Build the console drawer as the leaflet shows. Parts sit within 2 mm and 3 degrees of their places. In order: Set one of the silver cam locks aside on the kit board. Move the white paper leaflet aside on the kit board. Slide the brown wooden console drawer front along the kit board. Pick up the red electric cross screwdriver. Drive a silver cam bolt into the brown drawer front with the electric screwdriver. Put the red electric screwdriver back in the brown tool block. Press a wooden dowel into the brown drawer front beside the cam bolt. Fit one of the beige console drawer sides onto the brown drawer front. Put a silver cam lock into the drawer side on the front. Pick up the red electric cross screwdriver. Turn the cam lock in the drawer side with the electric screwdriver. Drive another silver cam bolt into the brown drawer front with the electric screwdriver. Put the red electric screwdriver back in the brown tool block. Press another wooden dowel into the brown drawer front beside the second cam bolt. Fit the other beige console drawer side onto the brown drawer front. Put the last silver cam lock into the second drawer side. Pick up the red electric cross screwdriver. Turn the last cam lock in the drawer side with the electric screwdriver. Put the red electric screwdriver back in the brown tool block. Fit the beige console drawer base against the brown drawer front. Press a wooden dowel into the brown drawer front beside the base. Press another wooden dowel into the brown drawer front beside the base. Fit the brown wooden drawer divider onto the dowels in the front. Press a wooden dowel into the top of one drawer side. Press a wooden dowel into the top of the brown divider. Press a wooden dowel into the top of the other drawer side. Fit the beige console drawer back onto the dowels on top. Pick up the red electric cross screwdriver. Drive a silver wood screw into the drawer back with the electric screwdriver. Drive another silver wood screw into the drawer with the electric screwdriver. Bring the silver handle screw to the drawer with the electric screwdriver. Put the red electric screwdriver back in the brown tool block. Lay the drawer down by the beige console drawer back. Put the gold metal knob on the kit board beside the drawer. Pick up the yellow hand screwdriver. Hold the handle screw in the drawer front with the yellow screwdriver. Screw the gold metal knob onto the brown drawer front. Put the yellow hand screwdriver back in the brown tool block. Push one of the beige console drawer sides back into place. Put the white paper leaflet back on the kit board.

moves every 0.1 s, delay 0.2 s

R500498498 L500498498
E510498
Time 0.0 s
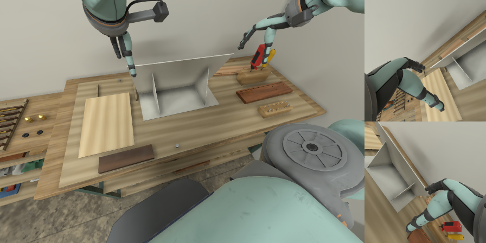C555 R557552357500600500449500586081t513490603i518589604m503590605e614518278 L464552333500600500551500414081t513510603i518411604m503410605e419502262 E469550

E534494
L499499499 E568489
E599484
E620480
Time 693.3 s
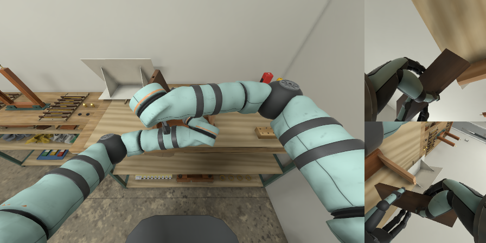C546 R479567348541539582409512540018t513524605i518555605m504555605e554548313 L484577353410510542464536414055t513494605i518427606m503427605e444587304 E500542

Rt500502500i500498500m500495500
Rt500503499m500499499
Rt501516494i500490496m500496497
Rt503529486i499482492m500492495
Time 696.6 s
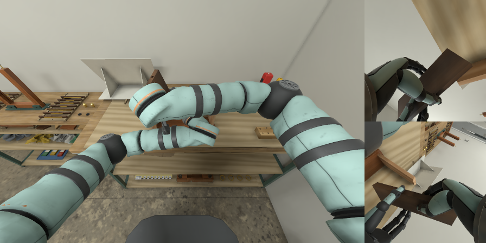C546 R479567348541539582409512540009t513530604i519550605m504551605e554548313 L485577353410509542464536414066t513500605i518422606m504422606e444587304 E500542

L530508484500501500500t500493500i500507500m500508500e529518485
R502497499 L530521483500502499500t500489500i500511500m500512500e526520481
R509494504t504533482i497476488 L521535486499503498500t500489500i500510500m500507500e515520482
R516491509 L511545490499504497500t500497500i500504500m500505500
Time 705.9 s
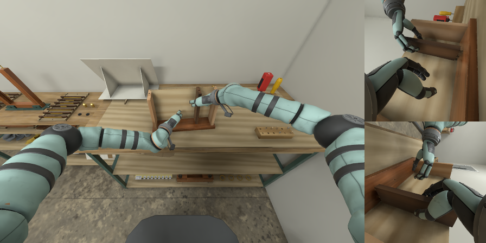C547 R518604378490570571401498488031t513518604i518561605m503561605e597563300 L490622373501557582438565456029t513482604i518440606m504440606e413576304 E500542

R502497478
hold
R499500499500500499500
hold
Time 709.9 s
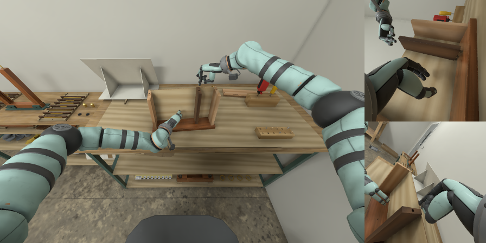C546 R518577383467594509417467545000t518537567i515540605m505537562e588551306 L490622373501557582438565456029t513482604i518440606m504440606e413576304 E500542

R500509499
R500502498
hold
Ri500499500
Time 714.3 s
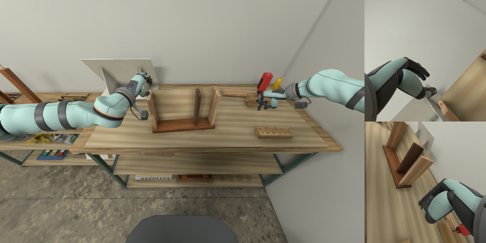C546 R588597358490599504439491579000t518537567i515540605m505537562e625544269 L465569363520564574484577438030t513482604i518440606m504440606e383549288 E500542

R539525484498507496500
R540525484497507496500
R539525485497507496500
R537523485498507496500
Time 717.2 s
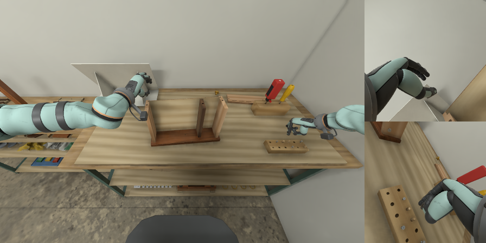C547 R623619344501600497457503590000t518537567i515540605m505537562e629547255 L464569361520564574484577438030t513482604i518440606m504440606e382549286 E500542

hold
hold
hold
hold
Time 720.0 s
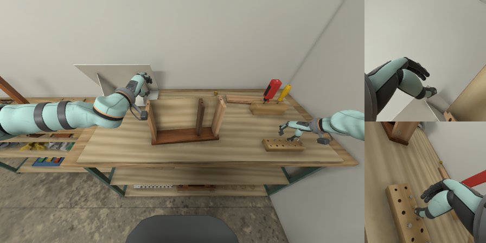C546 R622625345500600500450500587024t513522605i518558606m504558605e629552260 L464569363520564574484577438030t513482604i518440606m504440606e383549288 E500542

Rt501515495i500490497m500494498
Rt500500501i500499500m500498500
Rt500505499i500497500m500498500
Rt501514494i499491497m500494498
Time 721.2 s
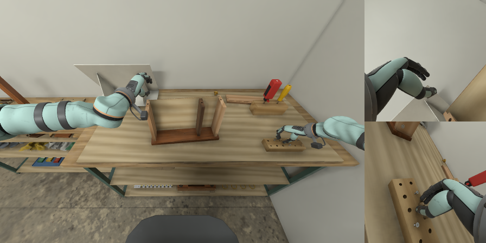C546 R622633346500600500449500586015t513526604i518554605m504553605e628557261 L464569363520564574484577438030t513482604i518440606m504440606e383549288 E500542

hold
Rt500503500i500497500m500497500
Rt500505500i500495500m500495500
hold
Rt500504500i500495500m500495500
Rt500504500i500495500m500495500
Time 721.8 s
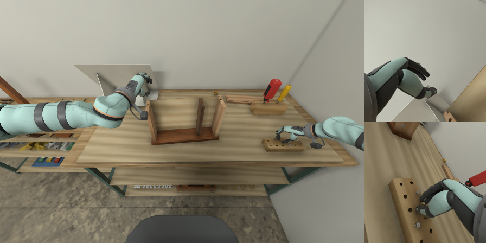C546 R622633346500600500449500586011t513528604i518552605m504551605e628558262 L464569363520564574484577438030t513482604i518440606m504440606e383549288 E500542

Rt499504500i500495500m500495500
Rt499504500i500494500m500497500
Rt500503499i500498499m500499499
Rt500504498i500498498
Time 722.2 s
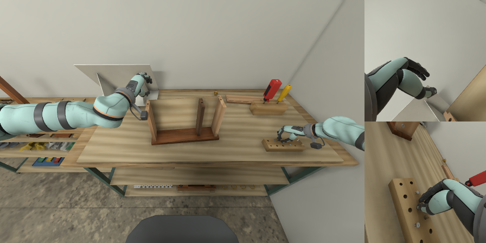C546 R622633346500600500449500586002t513532605i518546606m504546606e628558262 L464569363520564574484577438030t513482604i518440606m504440606e383549288 E500542

Rt501507498i500497499m500496499
Rm500495499
Rt500505499
hold
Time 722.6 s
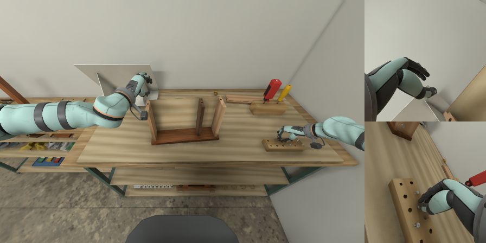C546 R622633346500600500449500586000t513533604i518545605m503546606e628558262 L464569363520564574484577438030t513482604i518440606m504440606e383549288 E500542

R499496499 L496498500499500501500
R499487499 L485495503494500504500
R499476499 L473492507489500507500
R496467499 L466495508486501509500
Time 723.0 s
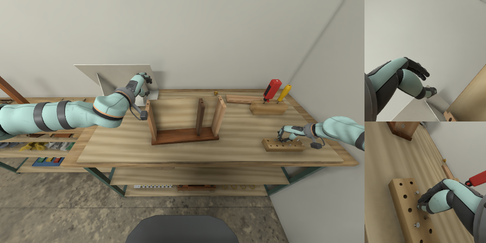C546 R622632346500600500449500586000t514533605i518544606m503545606e628556261 L463569363519566573482575437030t513482604i518440606m504440606e381547287 E500542

R490463499500499500500 L463502508485501510500
R476463501500497500500 L462511509485500510500
R463467503500495500500 L463519510485500509500e499485493
R457469504500495500500e497486505 L466525509486501509500e502488498
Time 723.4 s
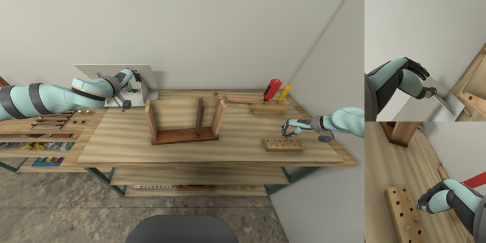C546 R619618346500600500448500585000t514533605i518544606m503545606e629548259 L448570367509581557473557423030t513482604i518440606m504440606e378536280 E500542

R456470503500495501500i499497498e496486507 L471526508488501508500
R455470503500494501500e496490508 L479521505491500506500
R455471503500494501500 L487515502494500504500
R456471502500494500500 L494506500
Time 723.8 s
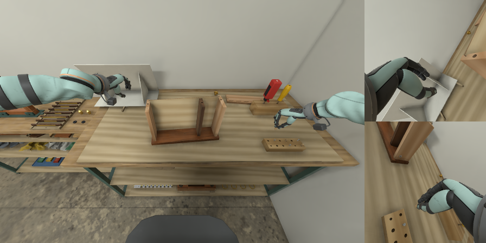C546 R603607348500600500443500582000t513533605i518543605m503545606e628543260 L436580371500591542466539414030t513482604i518440606m504440606e378533279 E500542

R457470502500494500500 L498500499
R456470503500495501500
R455471503500495501500
R456471503500494500500
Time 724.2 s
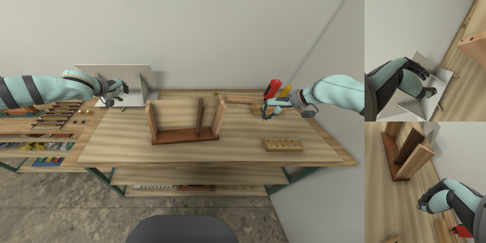C546 R584594349500600500435500576000t513533605i517543605m503545606e626541265 L432584371497593537465533412030t513482604i518440606m504440606e379533280 E500542

R456471503500494500500
R455471503500494501500
R455473503500494501500
R454476503500495501500e479492527
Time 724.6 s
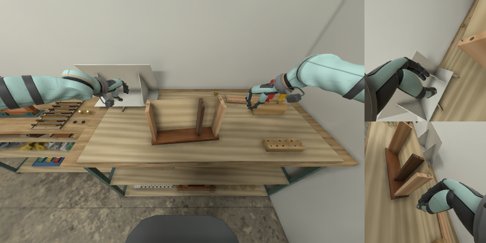C546 R564582351500600500429500571000t513533605i517543605m503545606e621539274 L432584371497593537465533412030t513482604i518440606m504440606e379533280 E500542

R452479503500494500500e476492528
R450483503501494500500e473494529
R449487503501494501500
R449491503500493501500
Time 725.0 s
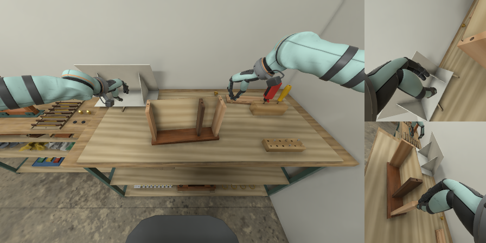C546 R544572353500600500423500564000t513533605i517543605m503545606e612536286 L432584371497593537465533412030t513482604i518440606m504440606e379533279 E500542

R450496503500493500500
R449498504501494501500
R449500503501494501500
R449501503501494501500
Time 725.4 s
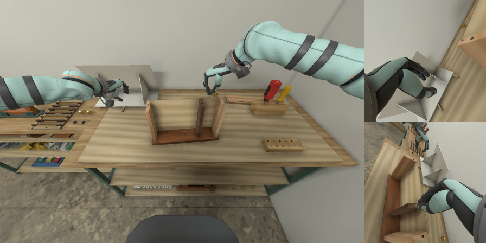C546 R521569355500600500417500556000t513533605i517543605m503545606e599535298 L432585371497593537465533412030t513482604i518440606m504440606e379533279 E500542

R449501503501494501500
R449501503501494501500
R449501503501493500500
R449500504501493500500e449502509
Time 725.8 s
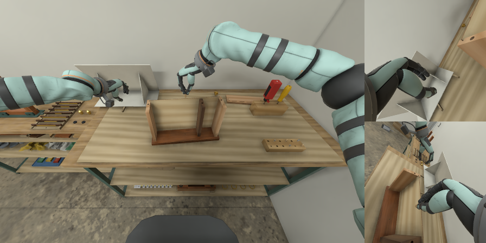C546 R498569357499600500412499548000t513533605i517543605m503545606e581536308 L432585371497593537465533412030t513482604i518440606m504440606e379533279 E500542

R450501504501494501500e447501506
R451501504501494501500
R456502503501495501500
R472509501501496501500
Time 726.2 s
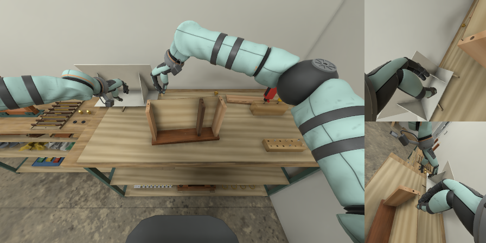C546 R475570359500600500408500539000t513533605i517543605m503545606e559536312 L432584371497593537465533412030t513482604i518440606m504440606e379533279 E500542

R487514500
R497509500
hold
hold
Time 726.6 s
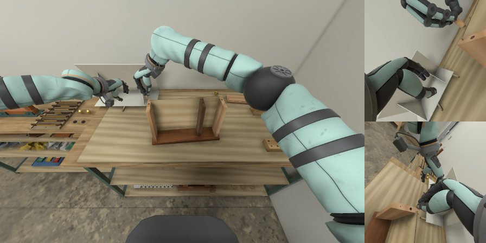C546 R462574360499600500406499533000t513533605i517543605m503545606e544540311 L433584371497593537465534412030t513482604i518440606m504440606e380533279 E500542

hold
Ri500498500
hold
R503499499 L502498499
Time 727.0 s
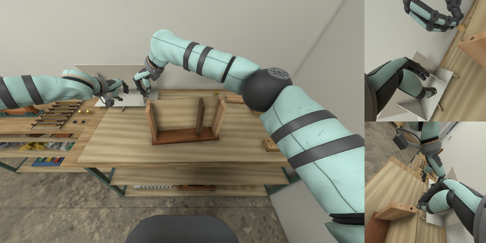C546 R461575360499600500406499533000t513533605i517543605m503545606e543540311 L432584371497593537465534412030t513482604i518440606m504440606e379533279 E500542

L503498499
hold
R502498498
hold
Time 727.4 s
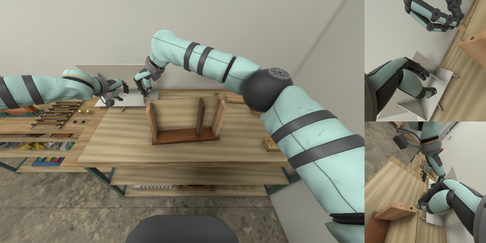C546 R461575360499600500406499533000t513533605i518543605m503545606e544540311 L433584371497593537465534412030t513482604i518440606m504440606e380533279 E500542

hold
R501501498
R501506498
R501509498
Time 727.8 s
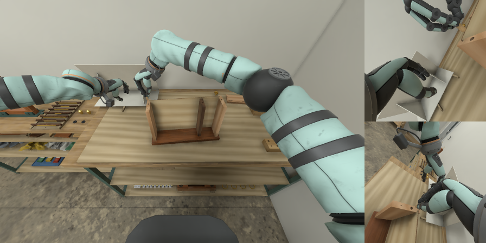C546 R462576360499600500406499533000t513533605i518543605m503545606e544540311 L433584371497593537465534412030t513482604i518440606m504440606e380533279 E500542

R501508499
R501506499
R501504498
R501503498
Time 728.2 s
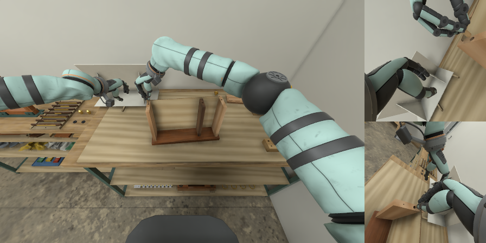C546 R461580360499600500406499533000t513533605i518543605m503545606e544543312 L433584371497593537465533412030t513482604i518440606m504440606e380533279 E500542

R501501499
R501501499
hold
R502501498
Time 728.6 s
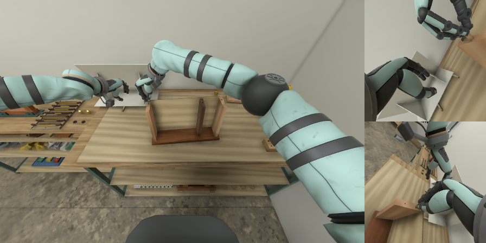C546 R461581360499600500406499533000t513533605i518543605m503545606e544543312 L433584371497593537465534412030t513482604i518440606m504440606e380533279 E500542

R502501498
hold
hold
Rm501497499
Rt500503499i500499500m501499499
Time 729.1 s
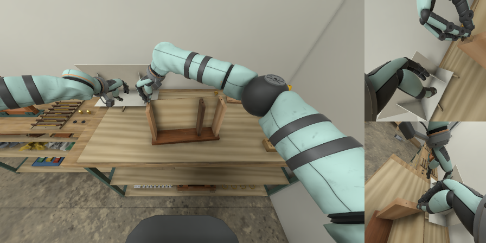C546 R461582360499600501406499533000t514533605i518543605m503545606e544544312 L433584371497593537465534412030t513482604i518440606m504440606e380533279 E500542

Rt499498499i500504500m500503499
Rt499493500i500510500m500508499
Rt499492500i500511500m500508499
Rt499493500i500509500m500507500
Ri500504500m500503500
hold
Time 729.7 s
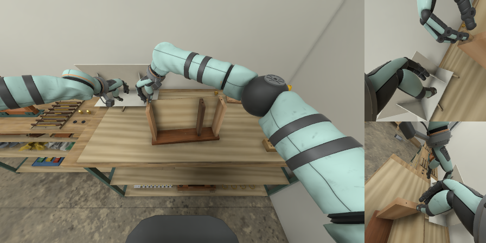C546 R461582360499600500406499533010t513528605i518551605m503551605e544544312 L433584371497593537465533412030t513482604i518440606m504440606e380533279 E500542

hold
hold
R501497499
R501492499
R500487499
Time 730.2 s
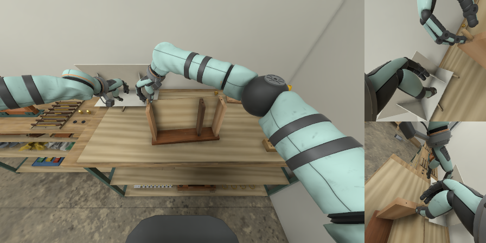C546 R461582360499600500406499533018t512524604i518554605m503554605e544544312 L433584371497593537465534412030t513482604i518440606m504440606e380533279 E500542

R496489501
R491495503500500499500
R493500503
R497502501
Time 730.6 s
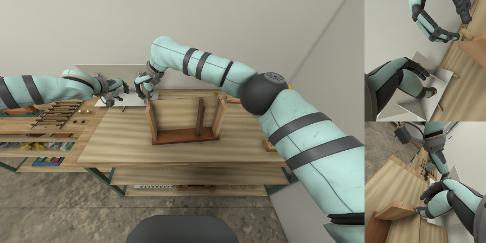C546 R460579361499600500406499533018t512524604i518554605m503554605e542542311 L433584371497593537465534412030t513482604i518440606m504440606e379533279 E500542

R500501499500500500500
Rt500501500
hold
R501500499t501501500
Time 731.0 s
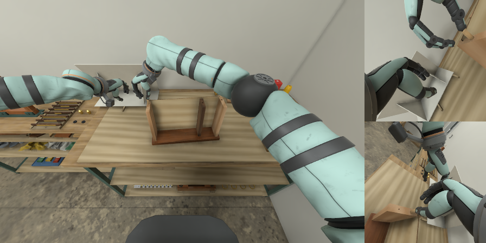C546 R458579362500600500406500533018t512524604i518554605m503554605e537543310 L433584371497593537465534412030t513482604i518440606m504440606e380533280 E500542

hold
hold
R501503498
R501505498
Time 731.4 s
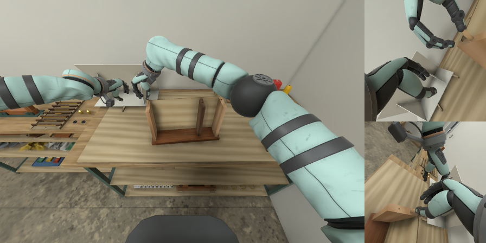C546 R458580362500600500406500533018t513524604i518554605m503554605e537543310 L433584371497593537465534412030t513482604i518440606m504440606e379533280 E500542

R501506498
R501507499t500501500
R501507499
R501507499t501501501 L501499500
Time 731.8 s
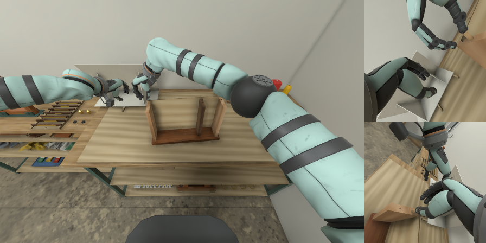C546 R458581362500600500406500533017t512524604i518554605m503554605e537544310 L433584371497593537465534413030t513482604i518440606m504440606e379533280 E500542

R501507499
R500508499
R500508500
R501508500
